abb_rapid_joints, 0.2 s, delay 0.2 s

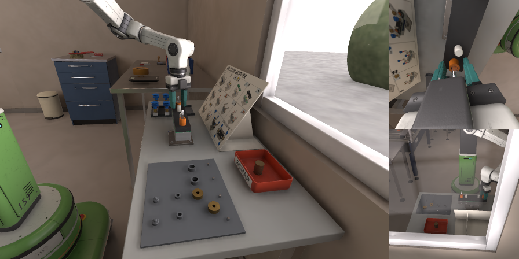R joints -85 72 113 116 -63 -78 30, 629 127 124, 0 0 -100, -92 -40 0, 44. Torso joints 562. Base. Camera 564 -649 395, 16 88 -45, 99 -16 3
MoveAbsJ [-85.2,71.6,113.3,115.6,-62.8,-78.2,29.6], vmax, fine, tool0;
g_MoveTo 43.7;
Set_torso [561.9];
Set_base [0.0,0.0,0.0];

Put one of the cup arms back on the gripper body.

MoveAbsJ [-85.2,73.4,111.2,117.7,-65.1,-79.9,29.4], vmax, fine, tool0;
Set_base [0.1,0.1,0.0];
